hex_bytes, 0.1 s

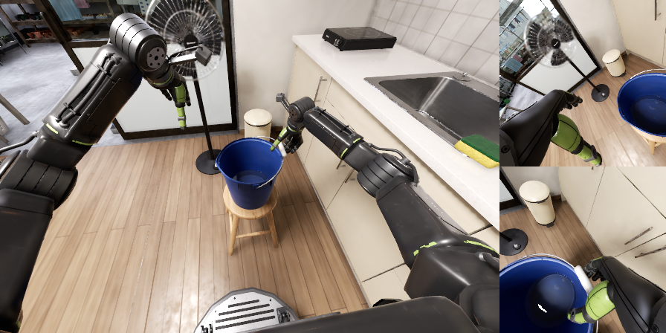R 121 517 571, -52 85 -9, 65 46 61, 73, tips 15 4 125, 21 91 126, 4 91 125, -12 91 122, -28 93 108. L -186 288 466, 0 100 0, 15 0 -99, 96, tips 15 12 123, 21 -106 124, 4 -106 125, -13 -107 122, -28 -104 102. Camera 1274, 0 74 67, 100 0 0

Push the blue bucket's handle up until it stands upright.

86F73D79C7E57F18034018008008007FD7FF7F2800800800800800800800800800800800800800800800000800800800800800800800800800800800800800800800
